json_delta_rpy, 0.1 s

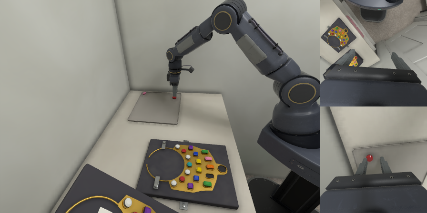R 152 -700 54, 0 1 -100, 77 63 0, 38. L 376 30 466, 0 0 -100, 0 100 0, 110. Base. Camera 722 -117 518, -50 -65 -57, -77 64 -5

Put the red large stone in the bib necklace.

{"right": {"position": {"x": -2.5, "y": -5.4, "z": -2.3}}}
